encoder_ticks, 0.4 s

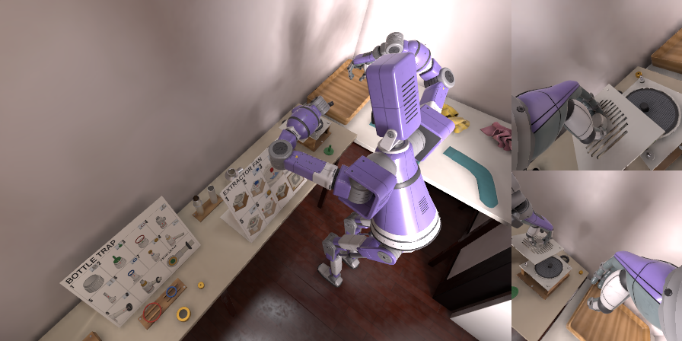R joints 120 77 -59 115 93 -87 22, 444 -300 1184, 0 0 -100, 96 30 0, 27, tips 15 26 124, 24 68 125, 6 67 125, -10 40 66. L joints 110 22 -82 107 51 -90 78, 522 -21 1015, 0 0 -100, -100 6 0, 24, tips 14 -25 124, 24 -63 125, 6 -65 125, -10 -43 56. Torso joints 437. Base. Camera -111 815 2097, 43 -37 -82, -67 -74 -2
3410,2929,1376,3362,3101,1058,2300,27,15,26,124,24,68,125,6,67,125,-10,40,66,3297,2296,1113,3263,2623,1023,2941,24,14,-25,124,24,-63,125,6,-65,125,-10,-43,56,437,0,0,2048

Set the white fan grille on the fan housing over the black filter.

3411,2929,1377,3362,3102,1057,2301,27,15,25,124,24,68,125,6,67,125,-10,40,66,3299,2146,1090,3154,2596,1005,2994,9,15,-38,120,23,-57,123,6,-59,123,-10,-43,56,437,0,0,2048
